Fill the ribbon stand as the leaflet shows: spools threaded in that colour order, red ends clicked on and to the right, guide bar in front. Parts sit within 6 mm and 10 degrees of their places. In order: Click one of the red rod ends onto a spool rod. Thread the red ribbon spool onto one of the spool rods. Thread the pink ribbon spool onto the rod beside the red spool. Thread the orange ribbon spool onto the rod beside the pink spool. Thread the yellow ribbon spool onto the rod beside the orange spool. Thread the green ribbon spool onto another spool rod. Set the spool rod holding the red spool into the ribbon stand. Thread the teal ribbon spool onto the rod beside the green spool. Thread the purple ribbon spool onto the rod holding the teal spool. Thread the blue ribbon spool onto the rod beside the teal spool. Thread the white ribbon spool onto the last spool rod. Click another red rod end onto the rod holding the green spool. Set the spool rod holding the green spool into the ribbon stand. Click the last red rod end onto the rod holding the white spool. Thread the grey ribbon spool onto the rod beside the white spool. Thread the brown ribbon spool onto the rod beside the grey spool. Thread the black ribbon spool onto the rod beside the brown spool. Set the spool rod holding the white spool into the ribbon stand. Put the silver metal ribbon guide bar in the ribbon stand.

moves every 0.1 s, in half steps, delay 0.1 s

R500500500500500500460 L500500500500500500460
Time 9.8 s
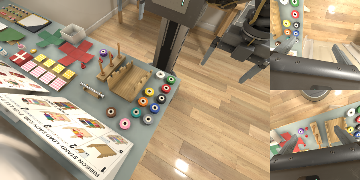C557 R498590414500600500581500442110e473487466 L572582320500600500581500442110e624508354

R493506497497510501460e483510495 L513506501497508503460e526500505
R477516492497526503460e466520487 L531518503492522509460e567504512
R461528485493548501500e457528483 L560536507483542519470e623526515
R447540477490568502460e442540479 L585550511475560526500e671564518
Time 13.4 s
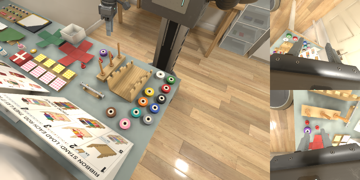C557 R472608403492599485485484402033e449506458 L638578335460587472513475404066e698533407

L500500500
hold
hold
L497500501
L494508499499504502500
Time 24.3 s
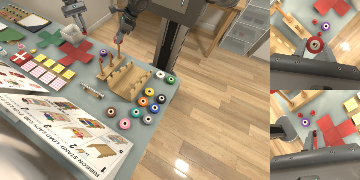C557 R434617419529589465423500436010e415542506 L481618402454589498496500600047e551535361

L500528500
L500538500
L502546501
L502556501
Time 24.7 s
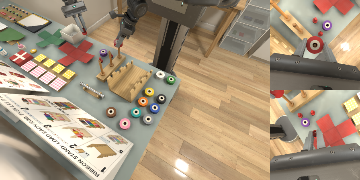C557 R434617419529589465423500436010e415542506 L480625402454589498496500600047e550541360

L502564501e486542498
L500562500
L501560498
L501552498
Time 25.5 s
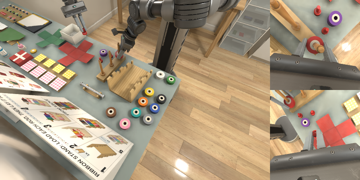C557 R434617419529589465423500436010e415542506 L481643402454589498496500600047e546554359

hold
hold
L500500500501500498519
hold
L500500500500500500500
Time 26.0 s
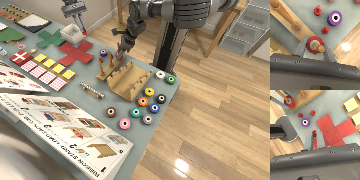C557 R434617419529589465423500436010e415542506 L481643402455589499496500600051e546554359

hold
hold
hold
L500488500
L500468500
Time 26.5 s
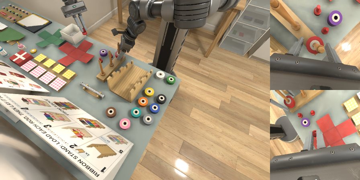C557 R434617419529589465423500436010e415542506 L481643402455589498496500600066e546554359

L500438500
L502410501
L501394492e526416505
L503392477
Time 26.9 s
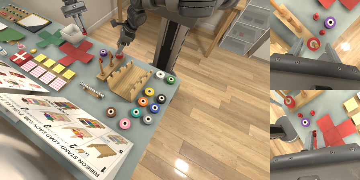C557 R434617419529589465423500436010e415542506 L481626402454589498496500600066e550541360

L507412449
L511446415
L513478390
L515506377
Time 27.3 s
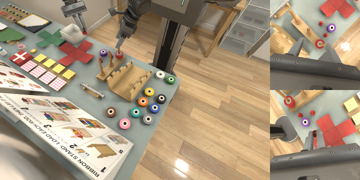C557 R434617419529589465423500436010e415542506 L483614387454589498496500600066e562534353

L515522377
L515528376
L516530380
L515532376e546526470
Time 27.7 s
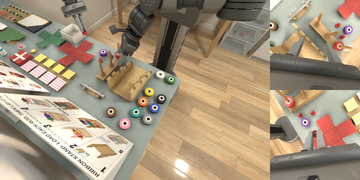C557 R434617419529589465423500436010e415542506 L486619362455589499497500600066e574541344

L515532377
L516530378
L515530382
L516532380
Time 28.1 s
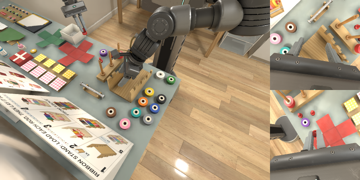C557 R434617419529589465423500436010e415542506 L489625337455589499497500600066e580547339

L514532379
L516532380
L513530390
L512530403
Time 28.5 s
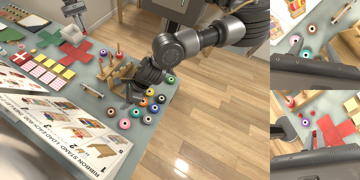C557 R434617419529589465423500436010e415542506 L492632312455589499497499600066e579554338

L509530425
L505530443
L505530465
L503530484
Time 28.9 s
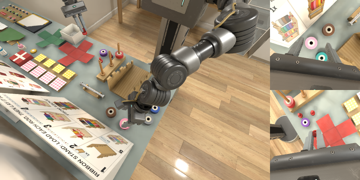C557 R434617419529589465423500436010e415542506 L493638300455589499497500600066e574560340

L502524496
L500512500
hold
hold
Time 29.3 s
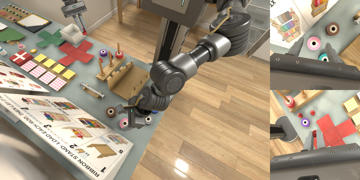C557 R434617419529589465423500436010e415542506 L493641300454589499497500600066e574562340

hold
L500514500
L500530500
L500544500
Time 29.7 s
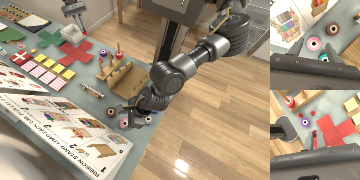C557 R434617419529589465423500436010e415542506 L493644300454589498496500600066e573564340

L498546499
L499540502
L500526500
L500512500
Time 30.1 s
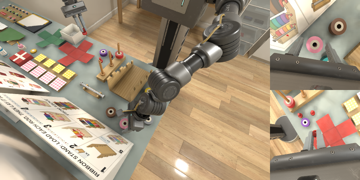C557 R434617419529589465423500436010e415542506 L493652300454589499497500600066e572569340

L500504500
hold
L502500501500500500472
hold
hold
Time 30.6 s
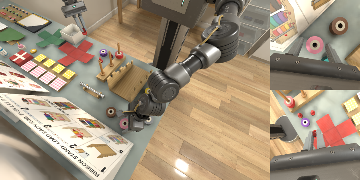C557 R434617419529589465423500436010e415542506 L493653300454589499497500600066e571570341

hold
hold
hold
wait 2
L500476500
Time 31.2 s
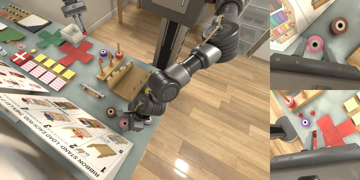C557 R434617419529589465423500436010e415542506 L493652300454589499497500600047e572570340

L499450502
L498418514
L496400533
L493398560
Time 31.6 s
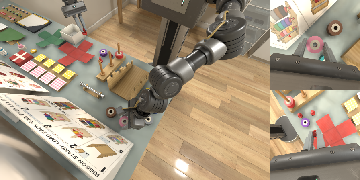C557 R434617419529589465423500436010e415542506 L493641301454589498496500600047e575559339

L490412587
L487430608
L486446621
L486462627e505458509
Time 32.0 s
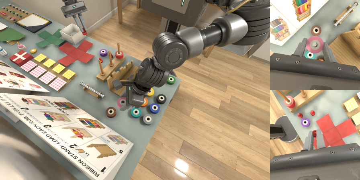C557 R434617419529589465423500436010e415542506 L491625316454589498496500600047e580550339

L486472627
L484480631
L486488631
L485492629
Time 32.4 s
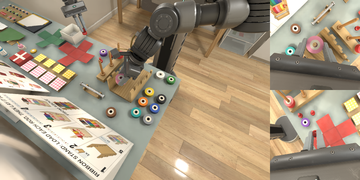C557 R434617419529589465423500436010e415542506 L487619346454589498496500600047e578542342

L485492629
L484492631
L484492631
L485494624
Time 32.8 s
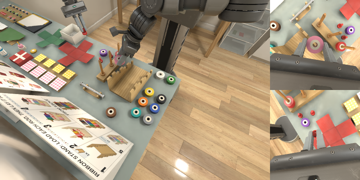C557 R434617419529589465423500436010e415542506 L485617369454589498496500600047e571539346

L486494621e432474555
L490494603
L492494584
L493496560
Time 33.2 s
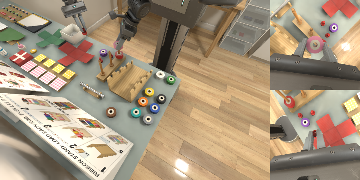C557 R434617419529589465423500436010e415542506 L482616393454589498496500600047e557535356

L496498540
L497500521
hold
hold
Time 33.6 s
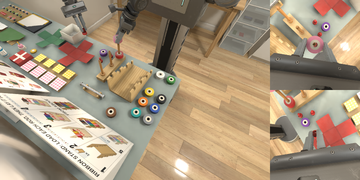C557 R434617419529589465423500436010e415542506 L481616402454589498496500600047e552534361

hold
L502510501
L502522501
L502532501
L501534498
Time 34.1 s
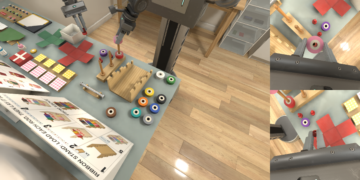C557 R434617419529589465423500436010e415542506 L481618402455589499497500600047e551536361

L501544498
L500554500
L502562501
L502560501
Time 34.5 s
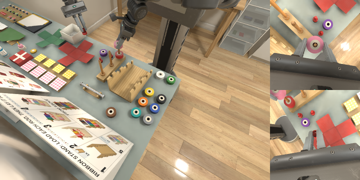C557 R434617419529589465423500436010e415542506 L481628402455589499497500600047e549544360

L500548500
L500534500
L502518501
hold
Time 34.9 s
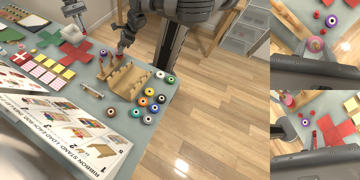C557 R434617419529589465423500436010e415542506 L481637402455589499497500600047e547550359

L501500498
hold
hold
hold
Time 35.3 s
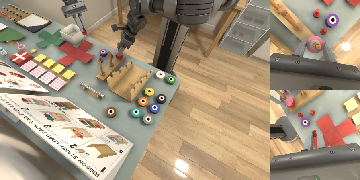C557 R434617419529589465423500436010e415542506 L481638402454589499497500600047e547551359

L500500500500500500519
hold
hold
hold
hold
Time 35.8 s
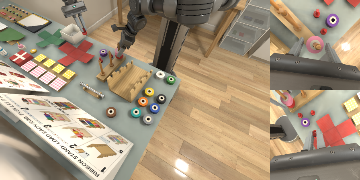C557 R434617419529589465423500436010e415542506 L481638402454589499497500600066e547551359

hold
L502496501
L502476501
L502452496
L509422484e524436500
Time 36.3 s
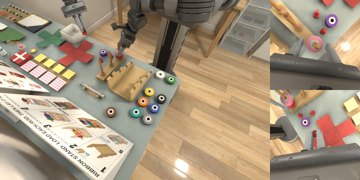C557 R434617419529589465423500436010e415542506 L481633402454589499497500600066e548547359

L521408468500498500500
L536416437500496500500
L552438411500494500500
L561466391501494498500
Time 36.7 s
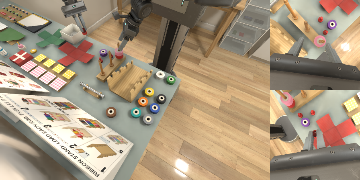C557 R434617419529589465423500436010e415542506 L488617391454589497494500600066e562535353

L565488387501494498500
L565506387500494500500e606512444
L566514385500494500500
L565522387498494499500
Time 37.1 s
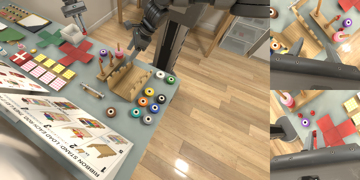C557 R434617419529589465423500436010e415542506 L499616370455589496490500600066e578536344

L563528386500494500500
L561536387500494500500
L556542387500494500500e580538478
L543552397
